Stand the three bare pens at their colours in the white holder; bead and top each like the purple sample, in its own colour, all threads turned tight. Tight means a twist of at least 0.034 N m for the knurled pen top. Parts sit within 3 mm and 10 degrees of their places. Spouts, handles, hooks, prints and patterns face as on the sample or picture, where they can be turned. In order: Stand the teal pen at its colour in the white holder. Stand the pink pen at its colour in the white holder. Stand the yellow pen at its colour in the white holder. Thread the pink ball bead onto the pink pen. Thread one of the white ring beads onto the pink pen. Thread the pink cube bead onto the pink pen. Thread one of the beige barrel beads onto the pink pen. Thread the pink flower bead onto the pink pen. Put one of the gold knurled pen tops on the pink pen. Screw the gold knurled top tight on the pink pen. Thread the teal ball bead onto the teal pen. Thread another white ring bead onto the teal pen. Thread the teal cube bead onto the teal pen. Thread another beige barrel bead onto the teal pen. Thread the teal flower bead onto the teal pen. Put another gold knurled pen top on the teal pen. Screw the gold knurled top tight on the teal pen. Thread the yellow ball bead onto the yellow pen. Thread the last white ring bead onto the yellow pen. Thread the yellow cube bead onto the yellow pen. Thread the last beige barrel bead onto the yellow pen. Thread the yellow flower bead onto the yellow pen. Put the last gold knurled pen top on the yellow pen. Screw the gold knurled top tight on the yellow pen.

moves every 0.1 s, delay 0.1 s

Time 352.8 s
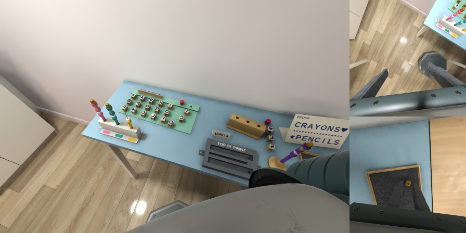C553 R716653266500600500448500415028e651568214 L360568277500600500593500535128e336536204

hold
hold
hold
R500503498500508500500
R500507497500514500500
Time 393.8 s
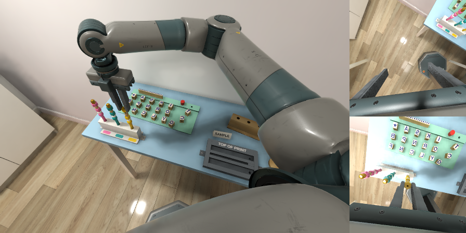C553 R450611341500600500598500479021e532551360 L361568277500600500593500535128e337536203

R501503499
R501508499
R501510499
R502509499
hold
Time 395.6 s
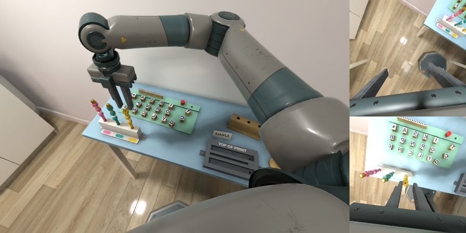C553 R456604342500600500598500478032e538547361 L361569277500600500593500535128e337536203

R581487503500505500500
R587494503499507500500
R589498503499508500500e586500494
R589500502499509499500 Le500499501
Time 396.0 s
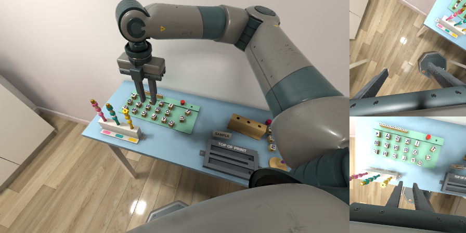C553 R482601343499600500596501472032e564546362 L360568277500600500593500535128e337536203

R589500501500509499500
R589499499500509499500
R590500498499509499500
R590500497499510499500
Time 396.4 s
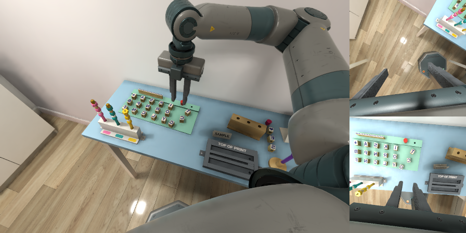C553 R510601344499600501593501462032e594547355 L360568277500600500594500535128e337536203

R590500496499510499500
R589500495500510499500
R589500492500509499500
R589500490500509499500
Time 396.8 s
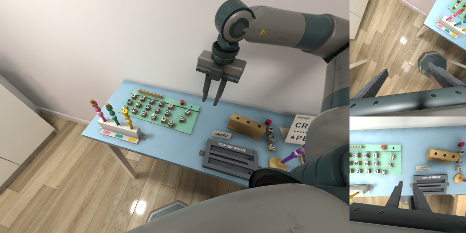C553 R539602343499600500588501452032e623548338 L360568277500600500593500535128e336536203

R588499488500509499500
R588499487500509499500
R587499485500510499500
R586499482500510499500
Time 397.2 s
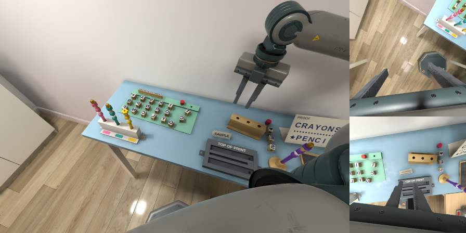C553 R568602340500600500582501443032e646549310 L360568277500600500593500535128e336536203

R585499480500510499493e542499406
R585499478500509499500e532501406
R584500476500509500500e524504406
R584500473500509500500
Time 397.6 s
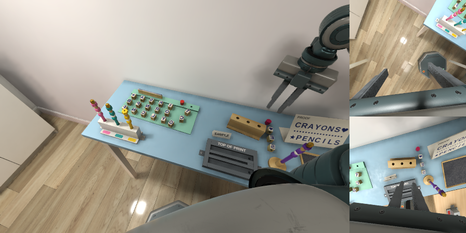C553 R595601334500600500576501435025e659549279 L360568277500600500593500535128e336536204

R583500471500510499500
R582500469500510499500
R581500467500509499500e497489422
R581500465500509499500
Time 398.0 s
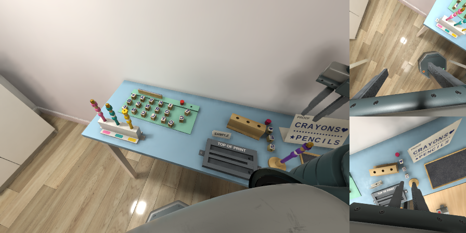C553 R622602325499600500568501427025e661549250 L360568277500600500593500535128e336536204

R581502464500509499500
R580506462500510499500
R578512461500510499500e488503450
R576519460500509499500e488506457
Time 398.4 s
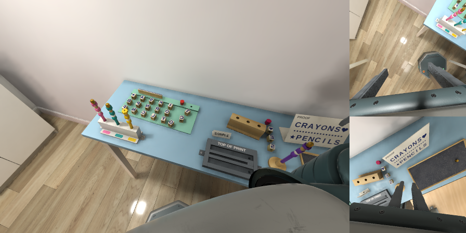C553 R649603313499600500560501420025e658546229 L360568277500600500593500535128e336536204

R573526461500509499500e489511464
R571533461500509499500e490512469
R568539461500510499500e491514475 Le500500500
R565544462500510499500e492516480
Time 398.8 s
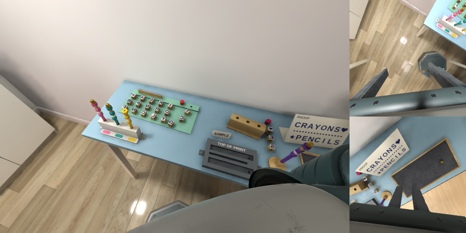C553 R673613301499600500551501414025e654550218 L360568277500600500593500535128e336536204

R562548463500509499500e494520487
R561550464500509498500e496521492
R561551464500508498500e498522498
R560553464500507498500e500523503
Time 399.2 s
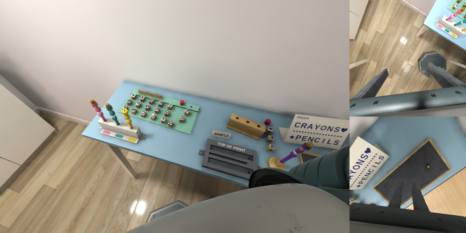C553 R693629288499600500542501409025e652557214 L360568277500600500593500535128e336536204

R556552466500505499500e501525508
R548551471500504499500e503525513
R536546479e503523514
R522537489e501518510
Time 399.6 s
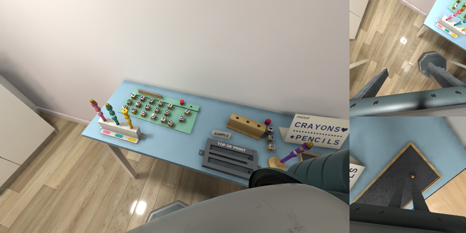C553 R709646278498600500537501407025e653565217 L360568277500600500593500535128e336536204

R510526496e501514507
hold
hold
hold
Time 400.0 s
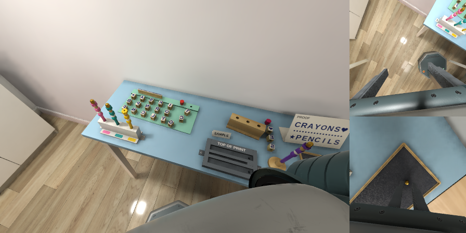C553 R712653277500600500537500407025e653568219 L360568277500600500593500535128e336536204

hold
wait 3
R499499500
hold
R499500500
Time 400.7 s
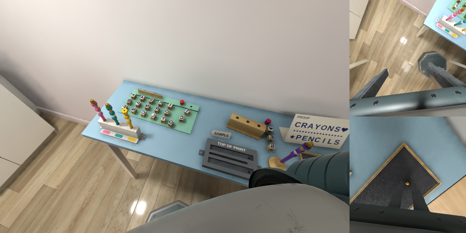C553 R712653277500600500537500407025e653568219 L360568277500600500593500535128e336536204

R499500500
hold
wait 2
R500505500
R500510500
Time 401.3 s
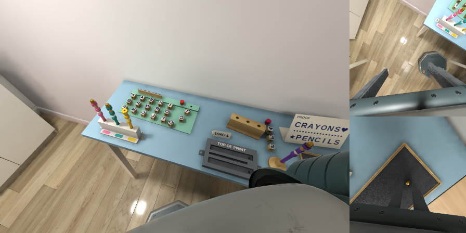C553 R712653277500600500537500407025e653568219 L360568277500600500593500535128e336536204

R500516500
R500517500
R500515500
R500511500
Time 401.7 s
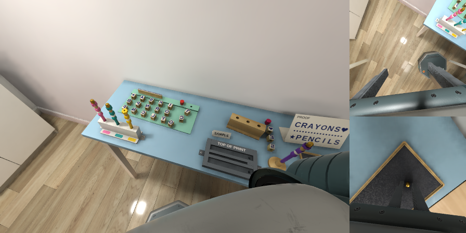C553 R712659278500600500537500407025e653571220 L360568277500600500593500535128e336536204

hold
R500502499
hold
hold
hold
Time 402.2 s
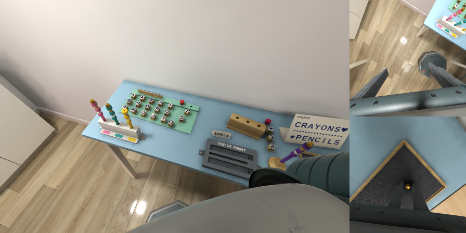C553 R712660278500600500537500407025e653572221 L360568277500600500593500535128e336536204

R500500499500500500486
hold
hold
R499499500500500500495
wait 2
R500499499
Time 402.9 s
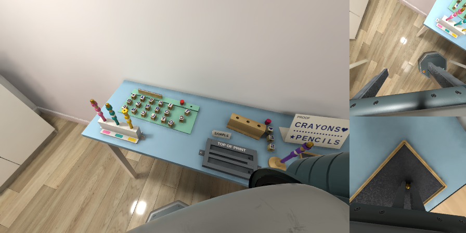C553 R712660278500600500537500407014e653572221 L360568277500600500593500535128e336536204

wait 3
R500490499
R498478500e500491495
R491461505e500482491
R481450511e500476489
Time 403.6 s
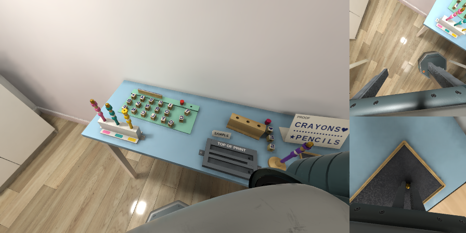C553 R712657278500600500537500407014e653569219 L360568277500600500593500535128e335536204

R467443519e499473487
R454443526500499500500e499471488
R445444532e499475491
R440446534500498501500e500476495
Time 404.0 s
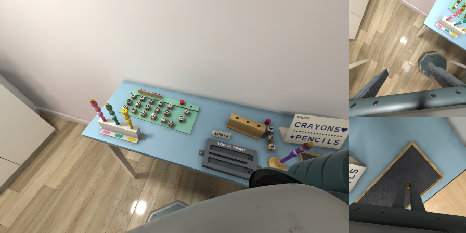C553 R701639284501600500537500407014e652560215 L360568277500600500593500535128e336536204

R439447535500498501500e502477501
R438449535500498501500e504480507
R437450535500498501500e506480512
R436452535500498502500e508483517
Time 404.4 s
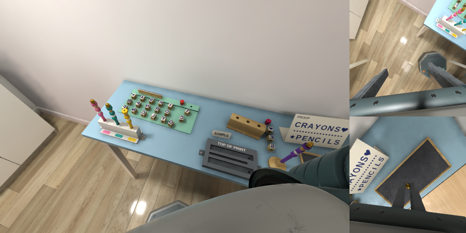C553 R681622296501600500539500408014e653553216 L360568277500600500593500535128e336536204

R434456535500498502500e509485523 Le500500498
R431460536500498502500e510487530 Le500499498
R428467536500498501500e511488536
R426472536500497501500e512490544
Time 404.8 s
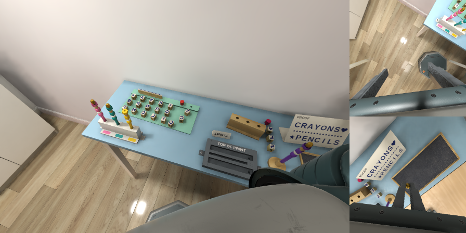C553 R660607307501600500541500409014e656548224 L360568277500600500593500535128e336536204

R423479536e513495549
R421485536500498501500e512496557 Le500498500
R420492534500498501500e511497562
R419497532500498501500e508498569
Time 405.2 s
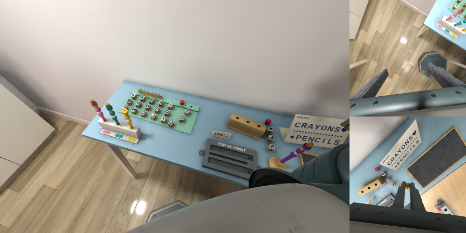C553 R635601319501600500544499410014e660546242 L360568277500600500593500535128e336536204

R418498531500498502500e504502577
R417499529500498502500
R416499527500498502500
R416499525500498501500
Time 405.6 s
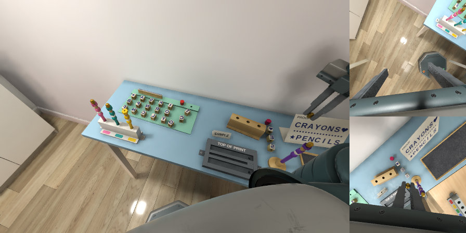C553 R608600329501600500546499411014e660546268 L360568277500600500593500535128e336535204

R415500523500498501500
R415500520500497501500
R414499518
R414499516501498501500
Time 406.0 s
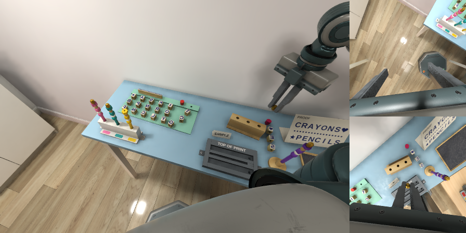C553 R580600336501600500548499412014e651548301 L360568277500600500593500535128e336535203

R414499513501498501500e442508596
R414499511501498501500e434506589
R414499509500498501500e425501583
R414499508500498501500
